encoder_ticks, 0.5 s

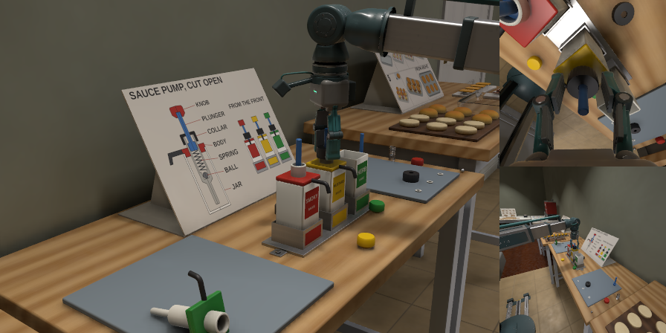R joints -10 96 100 100 0 -96 139, 696 113 156, 0 0 -100, 78 -62 0, 46. Torso joints 639. Base. Camera 225 993 425, 57 -77 -29, -80 -59 -1
1935,3145,100,100,2048,951,3625,46,639,0,0,2048

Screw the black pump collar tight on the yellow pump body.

1935,3145,100,100,2048,951,2914,46,639,0,0,2048
